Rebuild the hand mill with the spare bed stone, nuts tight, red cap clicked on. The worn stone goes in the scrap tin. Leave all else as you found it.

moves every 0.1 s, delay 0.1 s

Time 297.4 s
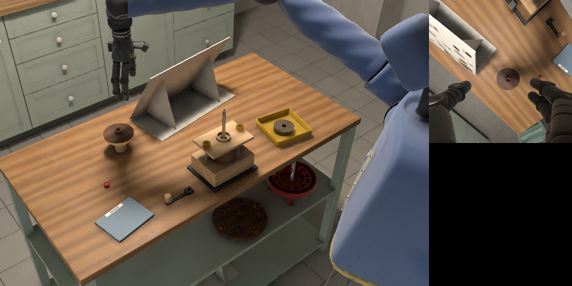C540 R425750623501600499488499401119t500428676i515570678m485570678e540649608

R478559482
R484560486e477552495
R491553490e483545499
R496543493e489535501
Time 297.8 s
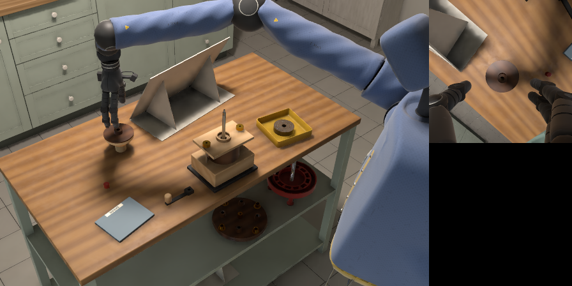C540 R416775617501600499488500401119t500428676i515570678m485570678e528668603

R499524496
R501509497
R502500498
hold
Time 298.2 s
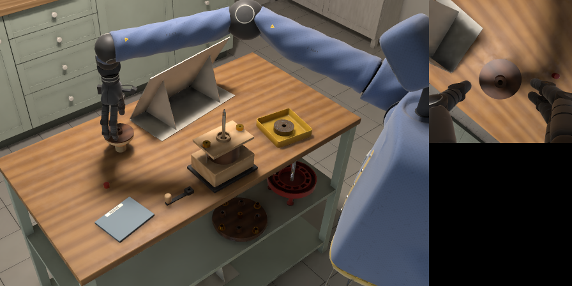C540 R415784616500600500488500401119t500428676i515570678m485570678e527676605

hold
hold
hold
R502500500
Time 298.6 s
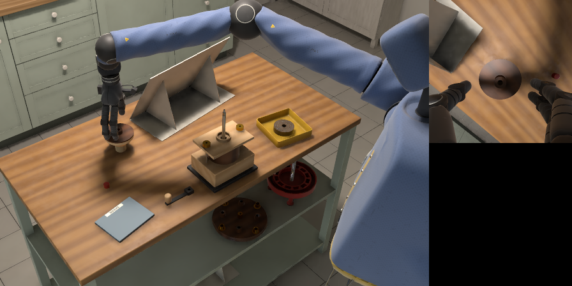C540 R415784616500600500488500401119t500428676i515570678m485570678e527676605

hold
R502499499
hold
hold
R502507498
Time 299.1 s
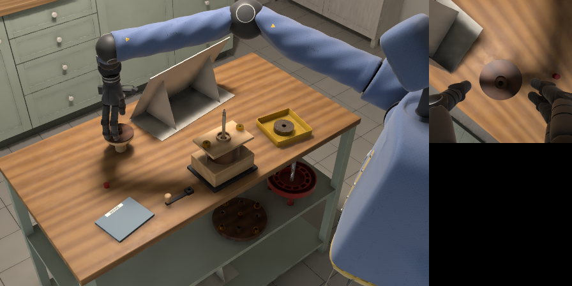C540 R416784616500600500488500401119t500428676i515570678m485570678e527676605

R503516498
R502522499
R501522499t500506500i500495500m500496500
R502518498
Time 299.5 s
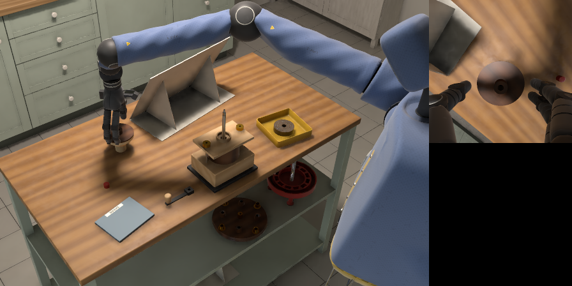C540 R416790616500600500488500401119t500428676i515570678m485570678e527679607

R502511498i500495500m500495500
R501504498501500500500t500499500i500498500m500499500
R501501498t500506501i500494501m500495501
Rt500499500i500498500m500499500
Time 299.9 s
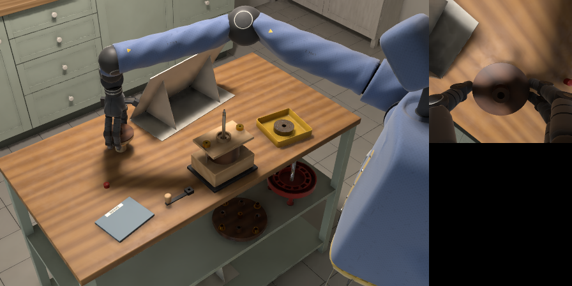C540 R416796616500600500488500401109t500434676i515565678m485566678e526683607

Rt500506500i500493500m500494500
Rt500512500i500489500m500489500
Rt500521500i500483500m500483500
hold
Rt500521499i500482499m500483499
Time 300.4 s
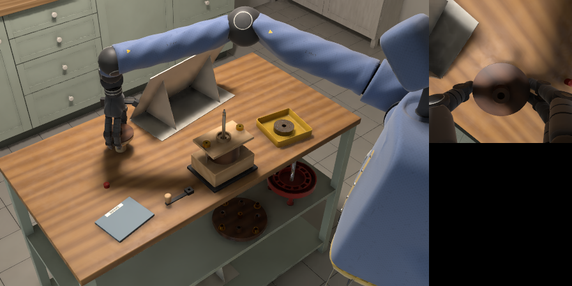C540 R416796616500600500488500401099t500438677i515559678m485560678e526683607

Rt500522499
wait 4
R501498498
hold
hold
hold
R501490499
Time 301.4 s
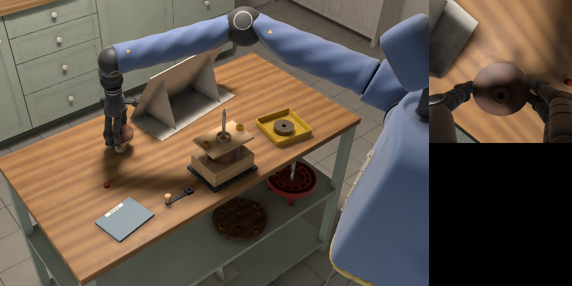C540 R416796616500600500488500401099t500438677i515558678m485559678e526683607

R502480498
R507468493
R513459487
R523453480
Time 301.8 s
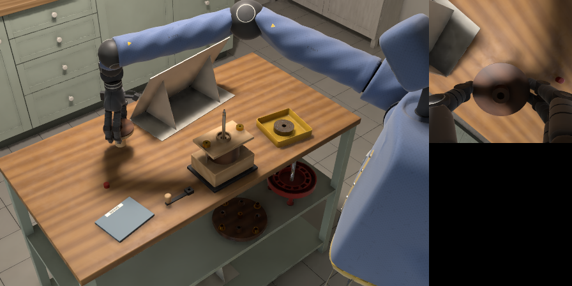C540 R418787614500600501488501401099t500438677i515558678m485559678e528677608

R532453475
R539455472
R542458472
R544460474
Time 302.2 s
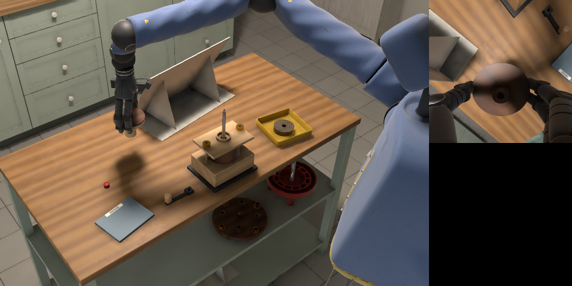C540 R432767604499600501488501401099t500438677i515558678m485559678e539660617

R547461476
R549462478e532472519
R551463480e533473518
R553464483e534477519
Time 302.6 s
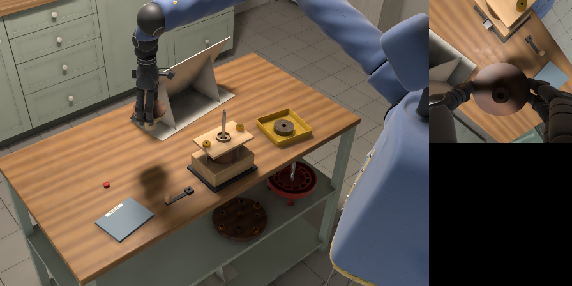C540 R452751595499600502488502401099t500438677i515558678m485559678e555646627

R554465485e536480520
R555467489e538481520
R556469492e539483520
R558470495e541485520
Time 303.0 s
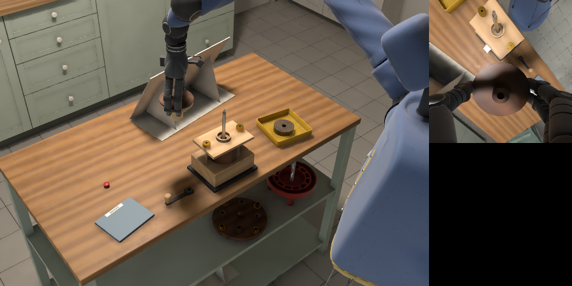C540 R476737589498600502488501401099t500438677i515558678m485559678e572635636

R559472498e544487521
R558477502e545491522
R554483505e543494521
R542493506e535492513
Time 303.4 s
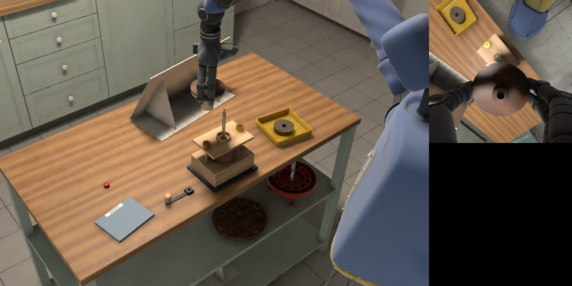C540 R501726590498600501489501401099t500438677i515558678m485559678e592629645

R527501505e526489504
R513504501e514490498
R504503499500500499500e507492496
Re504493496
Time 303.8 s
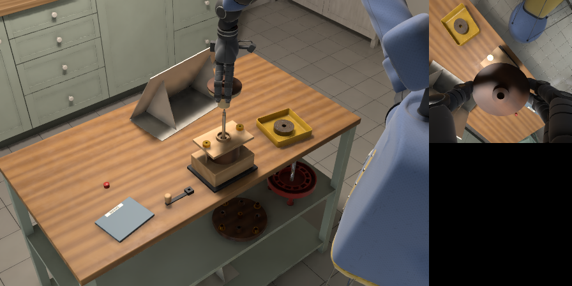C540 R511727592500600501488501401099t500438677i515558678m485559678e604624647

R501500499e504494497
Re503497498
hold
hold
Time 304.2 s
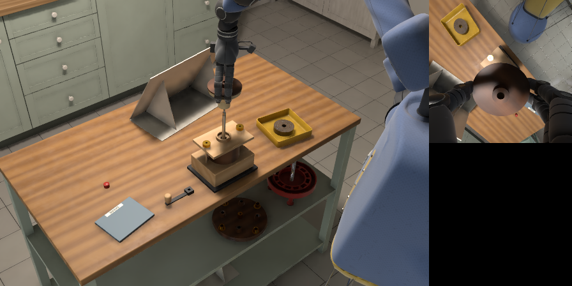C540 R511727592500600501488501401099t500438677i515558678m485559678e606621645

R500499498
hold
hold
R502512498
R502526497
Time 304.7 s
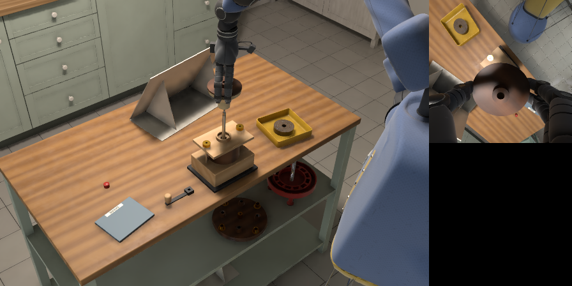C540 R511727592500600501488501401099t500438677i515558678m485559678e606621645

R501536498e488518510
R501538498e487518510
R501531498500500500500e489516509
R501521498
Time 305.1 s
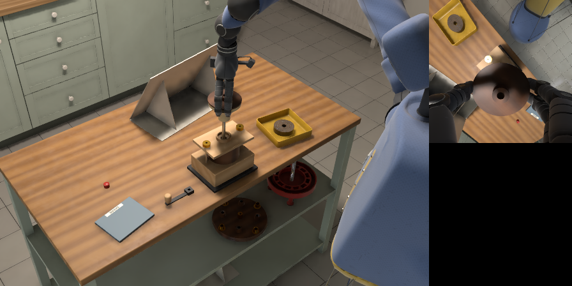C540 R511742592500600501488501401099t500438677i515558678m485559678e601628648

R501509498
hold
hold
hold
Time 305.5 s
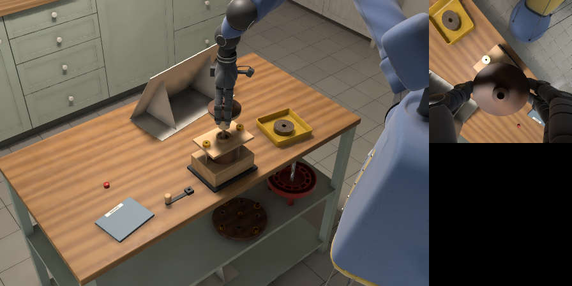C540 R511748592500600501488501401099t500438677i515558678m485559678e598630650

hold
hold
R500499499
hold
hold
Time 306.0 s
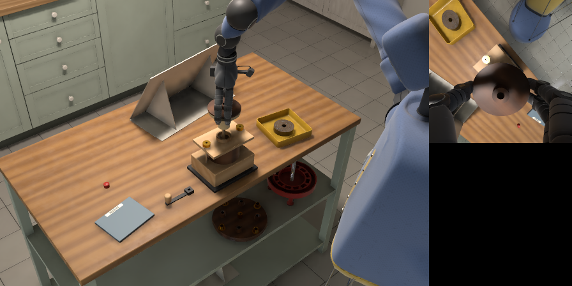C540 R511748592500600501488501401099t500438677i515558678m485559678e598631650

hold
R500503499
R500507499
R500510499
R501509499
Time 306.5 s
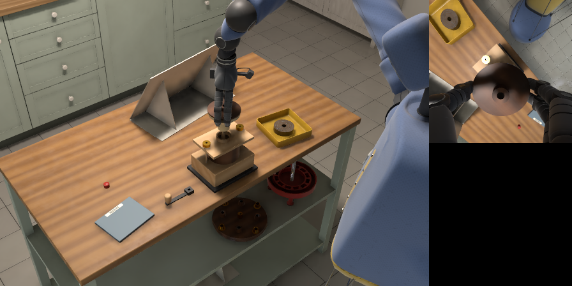C540 R511750592500600501488501401099t500438677i515558678m485559678e598632650

R501509498
R501508498
R501505499
hold
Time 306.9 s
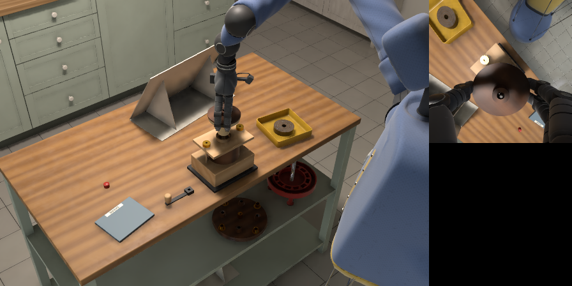C540 R511755592500600501488501401099t500438677i515558678m485559678e596634652

hold
R500498498
hold
R500500498
R501501498
R501503498
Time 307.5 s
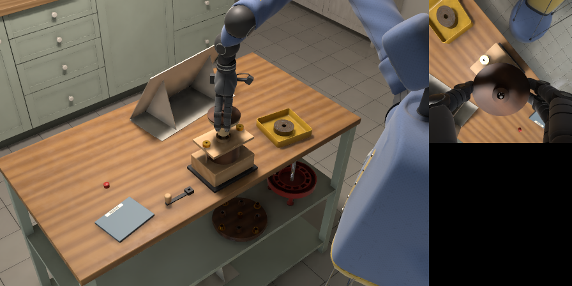C540 R511755592500600501488501401099t500438677i515558678m485559678e596635652

R501504498e498502500
R501504498
R500504498
R500504498
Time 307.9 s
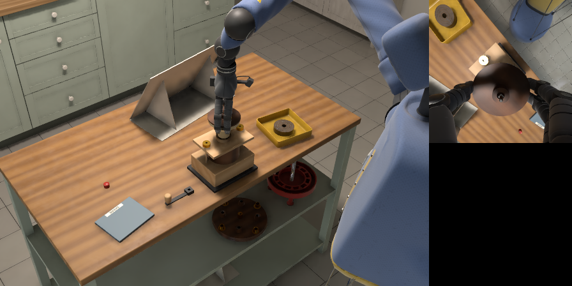C540 R511757592500600501488501401099t500438677i515558678m485559678e595635652

R500505499
R501505499
R501504499
R500502499
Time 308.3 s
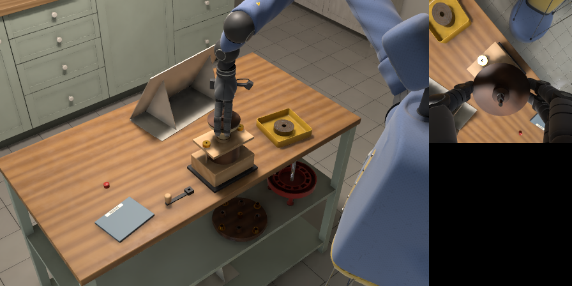C540 R511760592500600501488501401099t500438677i515559678m485559678e594637652

hold
R501499499
hold
R500499499
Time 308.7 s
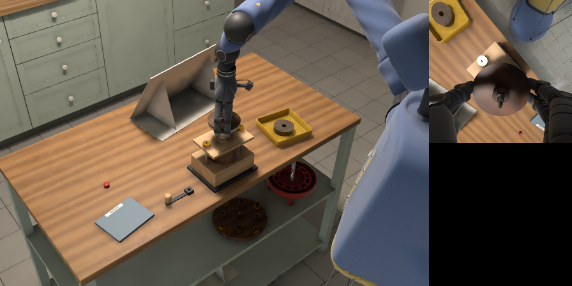C540 R511760592500600501488501401099t500438677i515559678m485560678e594637652

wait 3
Rt500510500i500491500m500492500
R500498498t500499500i500500501m500500501
Rt500498500i500501500m500501500
R501497499t500498500i500502500m500502500
R501497499t500497500i500503500m500503500
R501497498t500493500i500508500m500508500
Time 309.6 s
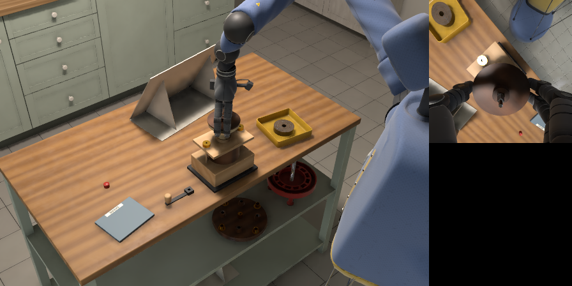C540 R511760592500600501488501401103t500436677i515561678m485562678e594637652

R500497498t500493500i500508500m500508500
R500494498m500505500
R500484498t500499500
R499473497500501500500
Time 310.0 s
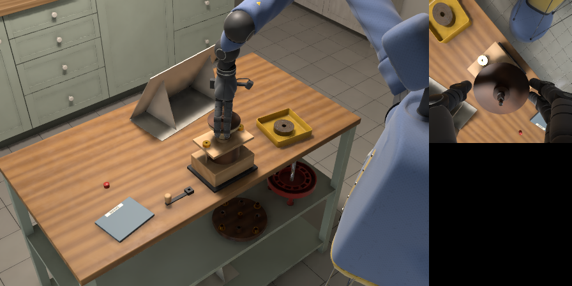C540 R511759592500600501488501401118t500429677i515569678m485570678e594636652

R493465490500504500500e502484489
R483464482500507500500t500506500i500496500m500497500
R470474469500509499500t500513500i500488500m500489500
R461489461500512499500e459497470
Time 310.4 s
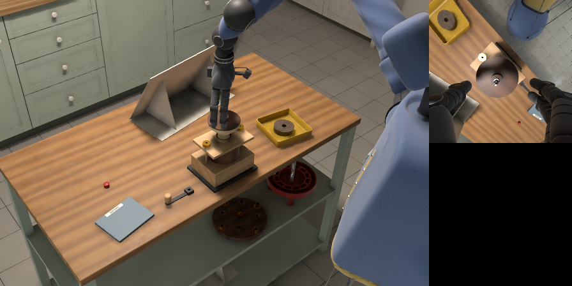C540 R509748589500600501484501401118t500429677i515569678m485570678e595630647

R457504457500514500500i500488500m500489500e452504469
R459514458500516501500t500503500i500488500m500489500e451512472
R462523460500517501500t500503500i500488500m500489500e451519475
R464530462500517501500t500505500i500488500m500489500e452526477
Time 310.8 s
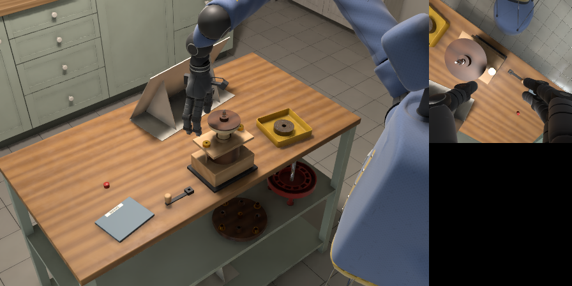C540 R490746571501600501463501407091t500442677i515554678m485556678e575630634

R467537465500517501500t500508500i500488500m500488500e455531480
R470543469500517502500t500509500i500488500m500488500e458534482
R474549473499516502500t500511500i500488500m500488500e462538486
R479553478499515502500t500512500i500488500m500487500e466541490
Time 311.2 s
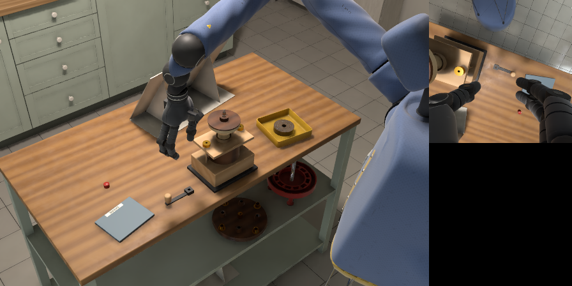C540 R475762556502600501440502420068t500449677i515539678m485542678e554642623

R485555484500513502500t500512500i500488500m500487500e471542494
R490554489500511502500t500512500i500495500m500489500e476541497
R495545494500508502500t500513500i500495500m500494500e483535500
R499533497500505501500t500505500i500499500m500498500e490525502
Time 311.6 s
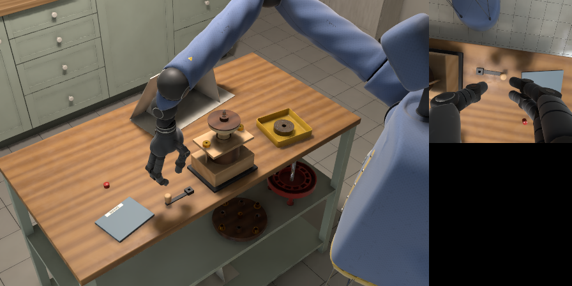C540 R467782549501600500427501432043t500462677i515527678m485528679e541658618

R501517499500503501500t500505498i500493498m500494498
R501505499t500504500i500498500m500499500
Rt500507499i500496499m500496499
Rt500512497i500493498m500492498
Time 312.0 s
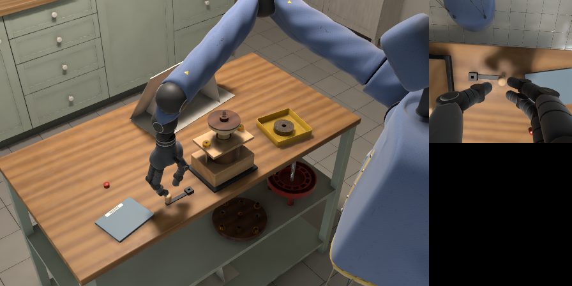C540 R466794548500600500422500437027t500472676i515522677m485522678e538664619

R500501499t500501500i500499500m500499500
R499509499i500503501m500503501
R499517500500501500500
R499521500500502500500t500498501
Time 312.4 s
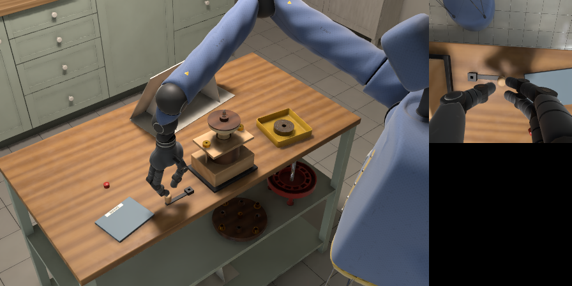C540 R466796548500600500422500437020t500477676i515520677m485520677e538666619

R499521500t500503500i500498500m500498500
R500518499t500504499i500497499m500496499
R501512499t500502500i500498500m500498500
R501506499t500504499i500497499m500496499
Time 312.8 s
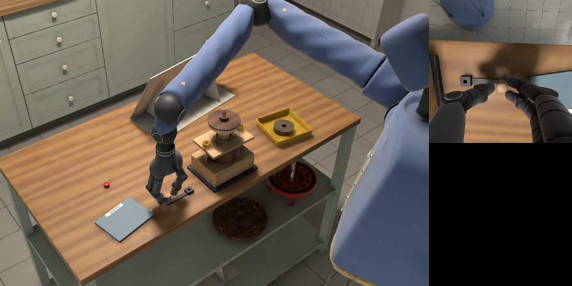C540 R466805549500600500421500439020t500478676i515521678m485520678e535672619

Rt500511496i500492497m500492497
Rt500517493i500487495m500487495
Rt500516494i500488496m500488496
Rt500514494
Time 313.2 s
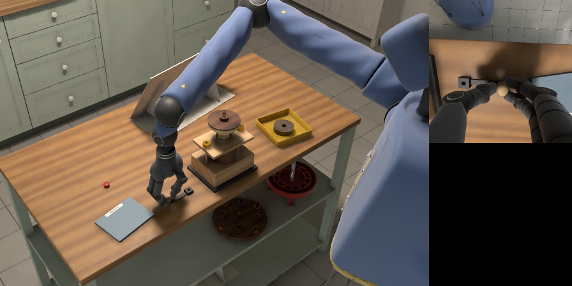C540 R466807549500600500421500439011t500483675i515517676m485516676e535674619

Rt500514494i500488496m500489496
hold
hold
R501488498e502492499
R501475498e505484499
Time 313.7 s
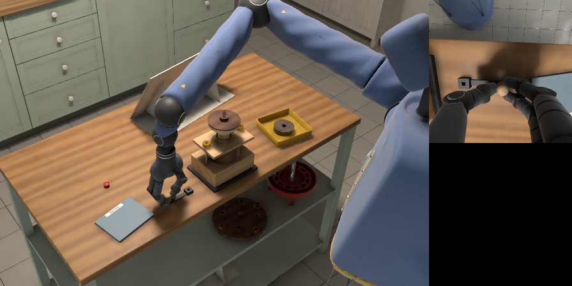C540 R466807549500600500421500439010t500483675i515517676m485515677e535674619

R502459500e510476501
R503447502e514470503
R506439505e519465505
R509437508e523464507
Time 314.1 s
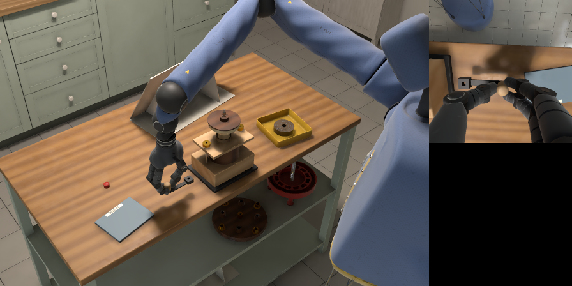C540 R466791550499600500421500439010t500483675i515517676m485515677e540663620

R513437513e527464510
R516437516e530465512
R520440520500501499500e533468515
R524443523e536470517
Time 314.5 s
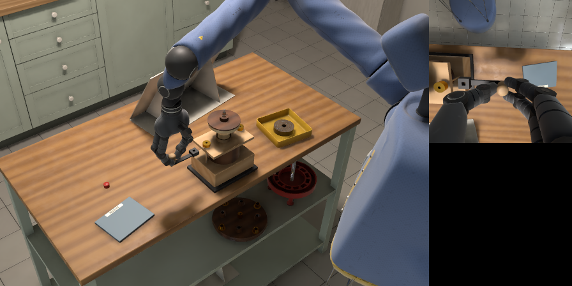C540 R472764555499600500421499438010t500483675i515517676m485515677e552646625

R528447526e539472519
R530451530e541476520
R532460533e542482522
R533470533e541486522
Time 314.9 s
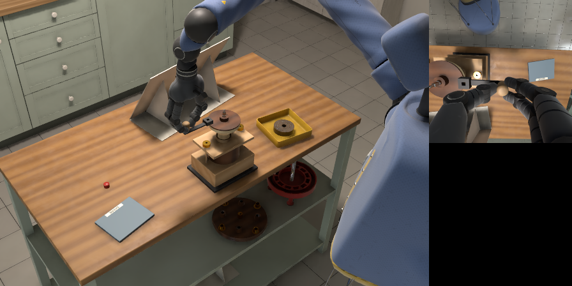C540 R483742567499600500421499439010t500483675i515517676m485515677e570634633

R525488525500500499500e531488514
R515503515e518489505
R507508506e506495500
R502504500e501500500
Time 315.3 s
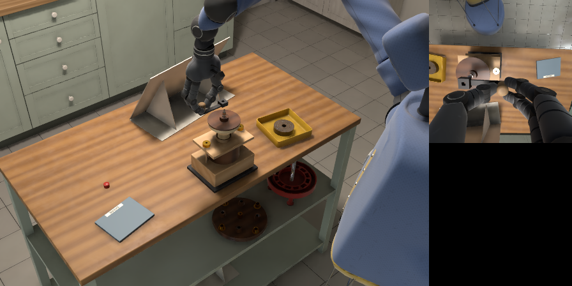C540 R494736578499600499421499439010t500483675i515517676m485515677e584628639

R501502499500500499500e499502501
hold
hold
hold
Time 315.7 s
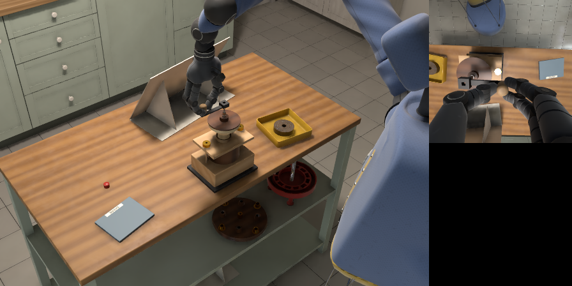C540 R495737579500600499421499439010t500483675i515517676m485515677e585627639

R500499498
hold
hold
hold
